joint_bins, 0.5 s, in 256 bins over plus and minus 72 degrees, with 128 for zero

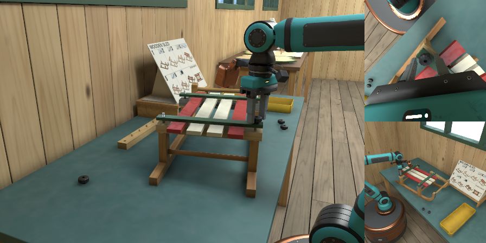R joints 18 -33 128 0 85 16, 314 -79 197, 0 1 -100, 55 83 1, 44. Camera 275 813 482, 27 -91 -33, -96 -28 0

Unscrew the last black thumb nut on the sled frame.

128 128 128 128 128 235 101
